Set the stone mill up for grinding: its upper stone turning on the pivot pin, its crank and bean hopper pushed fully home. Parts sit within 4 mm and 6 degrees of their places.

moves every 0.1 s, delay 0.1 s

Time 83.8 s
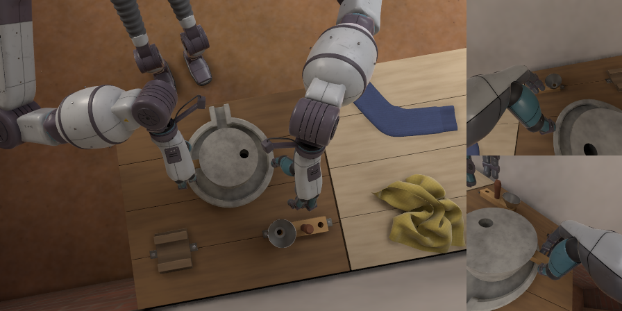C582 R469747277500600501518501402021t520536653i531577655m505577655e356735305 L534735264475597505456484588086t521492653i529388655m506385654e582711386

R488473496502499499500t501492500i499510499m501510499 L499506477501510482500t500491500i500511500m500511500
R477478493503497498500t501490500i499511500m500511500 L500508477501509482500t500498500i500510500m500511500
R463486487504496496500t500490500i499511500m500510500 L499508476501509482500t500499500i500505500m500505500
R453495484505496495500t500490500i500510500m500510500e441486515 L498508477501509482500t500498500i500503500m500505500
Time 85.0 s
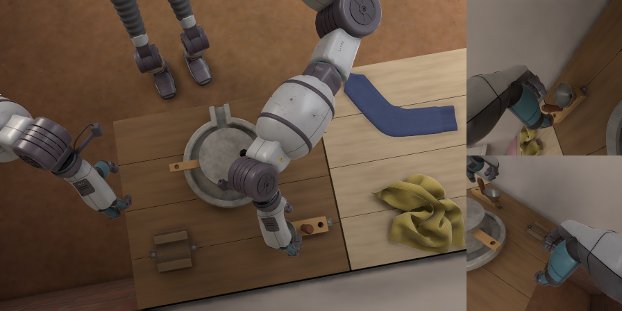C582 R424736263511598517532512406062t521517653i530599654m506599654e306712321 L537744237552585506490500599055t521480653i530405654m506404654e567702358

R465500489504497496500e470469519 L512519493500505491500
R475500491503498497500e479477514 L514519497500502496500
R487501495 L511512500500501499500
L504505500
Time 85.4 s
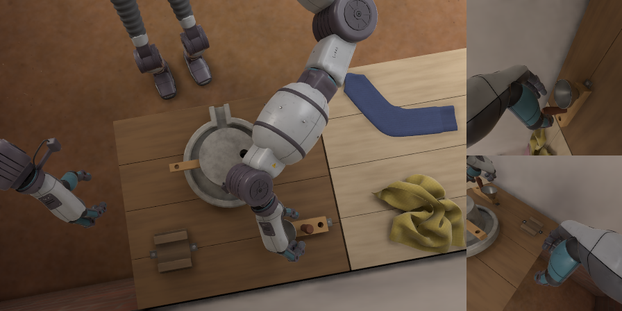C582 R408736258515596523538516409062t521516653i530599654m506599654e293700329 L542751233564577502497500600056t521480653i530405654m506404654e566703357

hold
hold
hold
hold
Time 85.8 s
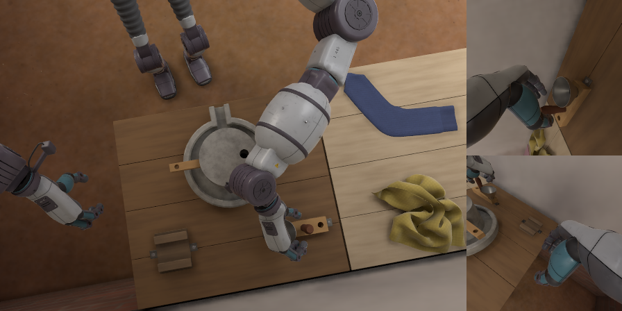C582 R407736257516596524538516409062t521516653i530599654m506599654e292699330 L543752233564577502498500600056t521480653i530405654m506404654e566703357

L507505500t500498500i500501500m500501500
L514509500500499500500t500495500i500505500m500505500e504500504
R500500500 L516513501e504501505
L513512500t500496500i500505500m500505500e503502505
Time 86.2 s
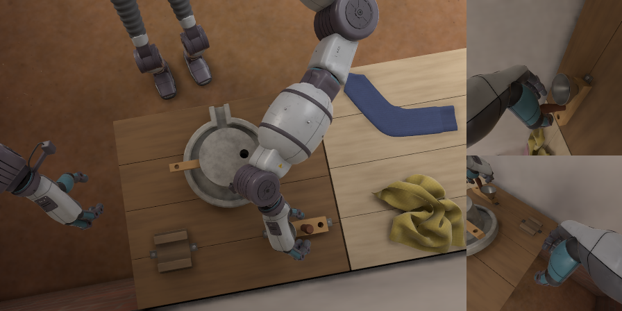C582 R407736258516596524538516409062t521516653i530599654m506599654e292699330 L547755233564577502497500600050t521477653i530408655m506407654e567703358

L511512501t500496500i500505500m500505500e502504505
L510511501i500505500m500505500e502504504
L506507500t500497500i500505500m500505500
L502503500t500496500i500505500m500505500
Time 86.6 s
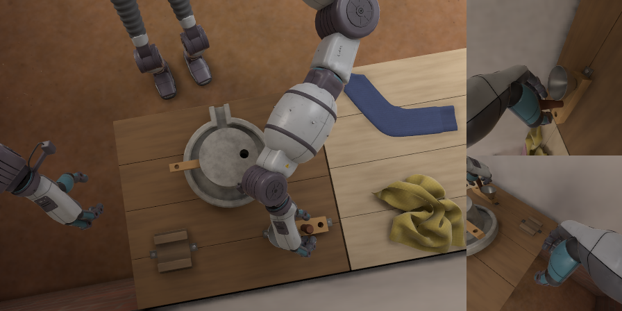C582 R407736258516596524538516409062t521516653i530599654m506599654e292699330 L551760234564577503497500600039t521473653i530414654m506413654e568704360

Lt500496500i500505500m500505500
Lt500496500i500505500m500505500
Lt500496500i500505500m500505500
Lt500496500i500505500m500505500
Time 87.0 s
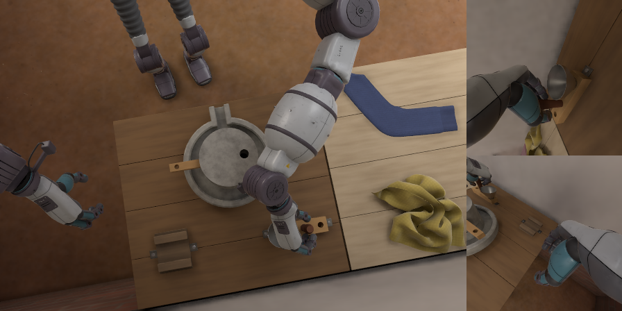C582 R407736258516596524538516409062t521516653i530599654m506599654e292699330 L552760234564577502497500600028t522468653i530420655m506419654e568705360

Lt500496500i500505500m500505500
Lt500499500i500501500m500505500
Lt500501500m500505500
Lt500499500i500502500m499500500
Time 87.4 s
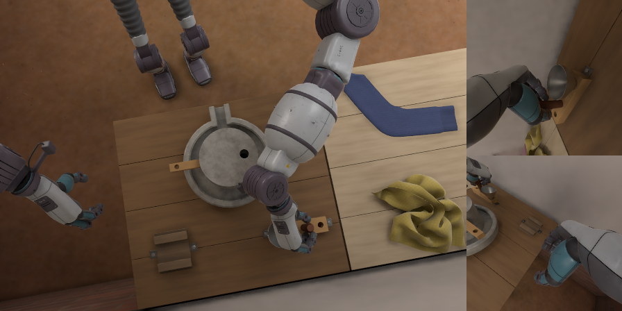C582 R407736258516596524538516409062t521516653i530599654m506599654e292699330 L552760234564577502497500600022t522467653i530423655m506425655e568705360

Lt501487497i500509498m500502499
L500498500t502476493i500515495m500505497
L500488500t503469490i499520493m501509496
L500477500t502472490i499520492
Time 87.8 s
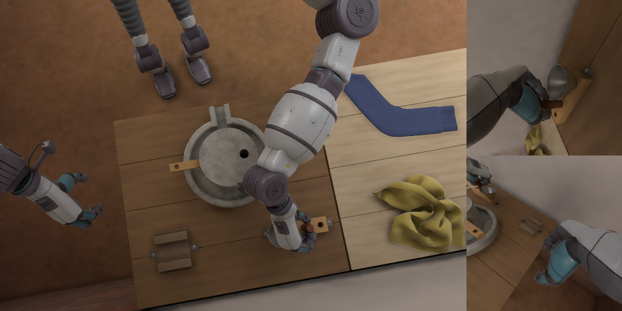C582 R407736258516596524538516409062t521516653i530599654m506599654e292699330 L552760234564577502497500600019t522464653i530424655m506426654e568705360

L499471502t503472491i499521492m500509496
L496470507500501500500e509486503
L490468516500505500500e515485510
L484466526500508500500e520485516
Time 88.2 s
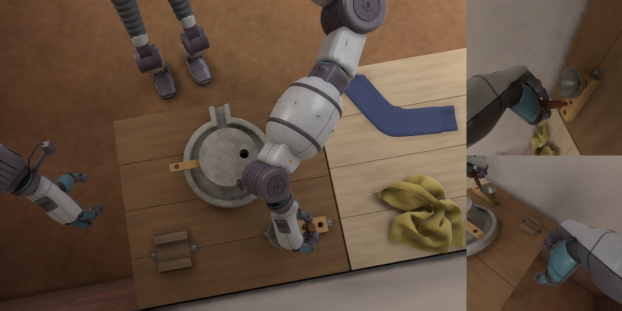C582 R407736257516596524538516409062t521516653i530599654m506599654e292699330 L550747235564577501498500600018t521463653i530424655m505426654e570701361

L479465533501509500500
L478462536501509500500
L478460536501510501500
L478461536502510501500e518482519
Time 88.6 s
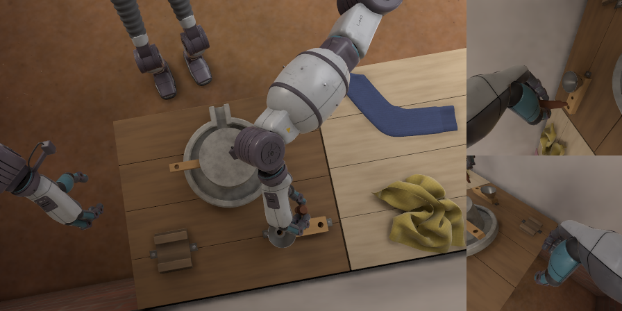C582 R407736258516596524538516409062t521516653i530599654m506599654e292699330 L542732248564576492512500599017t521463653i530424655m505426654e579695369

L476462536502511501500e516481517
L473464536501511501500e514482515
L468471537502512501500
L464477537502514500500
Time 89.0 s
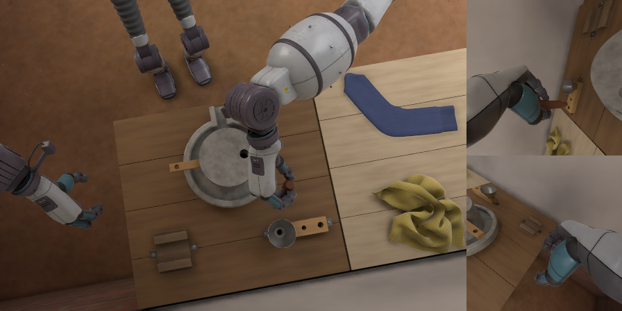C582 R407736258516596524538516409062t521516653i530599654m506599654e292699330 L532719261561577483526500596017t521463653i530424655m505426654e586688376

L459486535502516501500
L455493533502517501500e504496506
L452497531502518501500e502497502
L451499530501518501500e499501499
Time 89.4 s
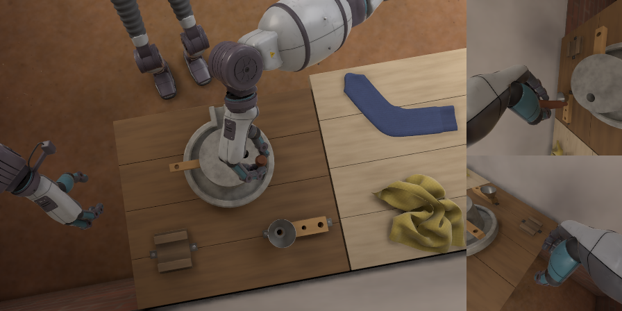C582 R407736258516596524538516409062t521516653i530599654m506599654e292699330 L516712275556578471547498588017t521463653i530424655m505426654e588686380

L450501528502519502500e497503496
L450501524502519502500e496501492
L451501520502520501500
L452502515501520501500
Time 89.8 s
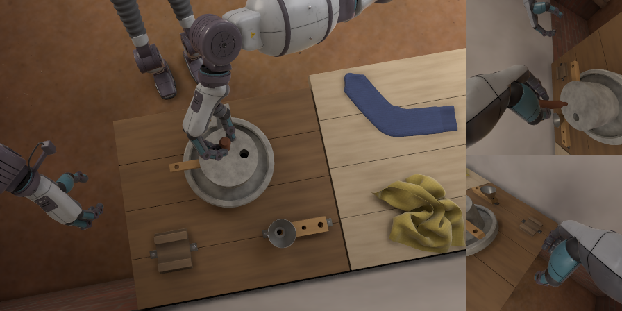C582 R407736258516596524538516409062t521516653i530599654m506599654e292699330 L492711287545579457571498570017t521463653i530424655m505426654e588686379

L456502506501520501500
L461504498502520502500
R500500500 L467505487502520502500
L471507479501520502500e491497486
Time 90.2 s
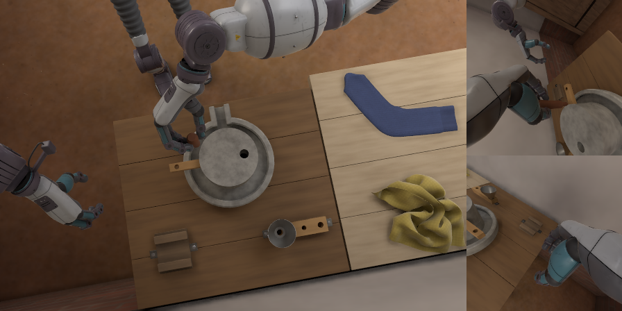C582 R407736258516596524538516409062t521516653i530599654m506599654e292699330 L474712288530580448588497547017t521463653i530424655m505426654e584687373

L475509474501519501500e490498485
L479511474501517501500e490501486
L486517482500511502500e493507493
L493519491500506502500
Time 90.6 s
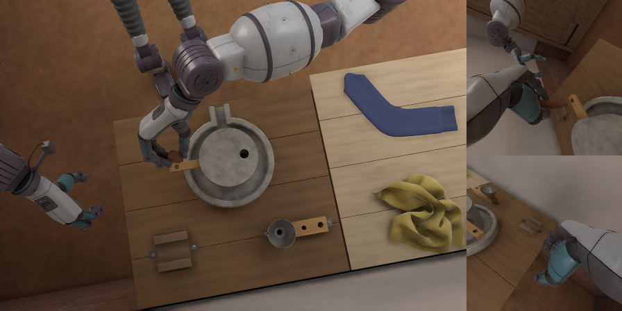C582 R407736258515596524538516409062t521516653i530599654m506599654e292699330 L464716278516581443597497524017t521463653i530424655m505426654e580686366

L498514497
hold
hold
hold
